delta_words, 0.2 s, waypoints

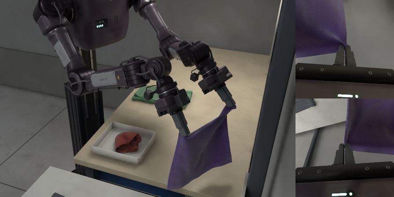R 112 604 838, 39 81 -44, 62 12 77, 3. L 287 605 1008, 55 71 -44, 76 -20 62, 3. Base. Camera 1737, 0 50 86, 100 0 0

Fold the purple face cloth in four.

R right 2 away 1 tipaway 0 close 3 L right 3 away 2 tipleft 1 close 3 B501504550
